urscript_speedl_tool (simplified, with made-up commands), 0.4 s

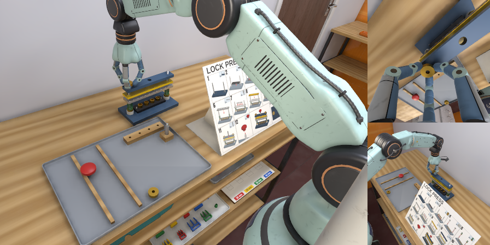R -150 461 748, 0 100 1, 87 0 -50, 25, tips 0 -24 146, 16 10 147, -15 10 147. Base. Camera 612, 6 64 77, 100 -9 0

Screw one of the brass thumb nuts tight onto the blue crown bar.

speedl(in_tool([0.000, 0.000, 0.000, 0.00, 0.00, -0.08]), a=5)
rq_move(206)
set_thumb([0.000, 0.004, 0.000])
set_index([0.006, 0.000, 0.000])
set_middle([-0.003, 0.001, 0.000])
set_base([0.000, 0.000, 0.000])
